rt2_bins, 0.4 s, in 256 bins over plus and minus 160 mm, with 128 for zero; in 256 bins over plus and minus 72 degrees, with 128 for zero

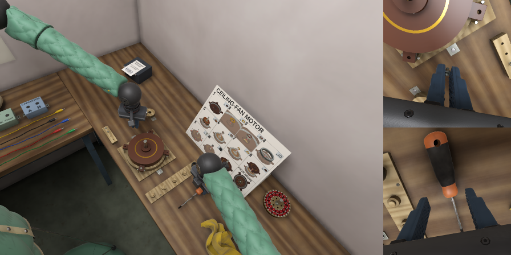R 679 -35 883, 0 0 -100, 1 -100 0, 52. L 598 356 926, -1 0 -100, -72 70 1, 8. Base. Camera 370 -218 1801, 41 40 -82, 79 -60 10

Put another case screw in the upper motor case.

0 128 128 128 128 128 128 135 168 102 116 128 128 129 255 128 128 128
